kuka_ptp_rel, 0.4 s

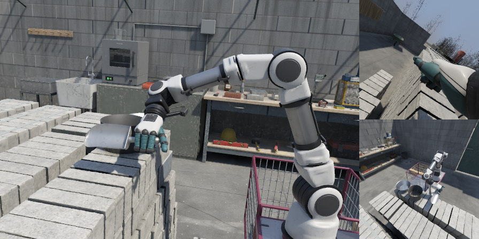R joints 76 17 -14 97 63 79 -111, 472 -608 1160, 34 0 -94, 94 0 34, 0, tips 66 95 79, 22 46 69, 5 43 62, -12 44 59. Camera 1179 -399 1481, -95 -17 -26, -20 98 7

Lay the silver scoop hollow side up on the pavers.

PTP_REL {A1 1.10, A2 -0.37, A3 -0.39, A4 -4.76, A5 0.87, A6 6.88, A7 10.48}
SET_index({index_x -0.1, index_y -0.7, index_z -1.1})
SET_middle({middle_x 0.1, middle_y -1.1, middle_z -2.1})
SET_ring({ring_x 0.2, ring_y -0.7, ring_z -2.2})
